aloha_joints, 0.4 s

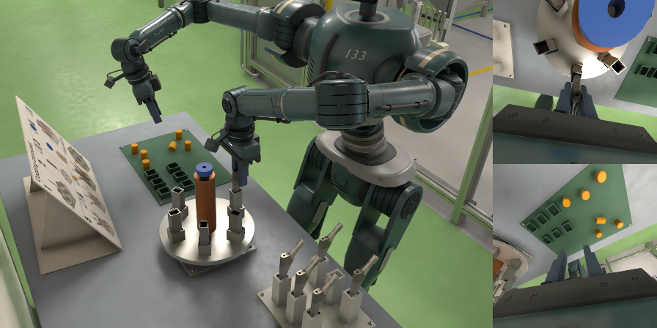R joints 98 74 -105 95 -76 94 -133, 387 -404 183, -26 14 -96, -45 -89 -1, 32. L joints 105 5 -112 102 -78 68 -94, 360 -41 165, -1 1 -100, -11 -99 -1, 16. Torso joints 456. Base. Camera 945 751 895, -50 -65 -57, -80 60 1
[1.837, 0.081, -1.956, 1.777, -1.358, 1.179, -1.648, 0.14, 1.713, 1.284, -1.837, 1.658, -1.319, 1.634, -2.318, 0.29, 0.456, 0.000, 0.000, 0.000]

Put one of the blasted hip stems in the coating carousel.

[1.834, 0.080, -1.960, 1.777, -1.363, 1.174, -1.647, 0.28, 1.711, 1.283, -1.838, 1.657, -1.319, 1.632, -2.319, 0.29, 0.457, 0.000, 0.000, 0.000]
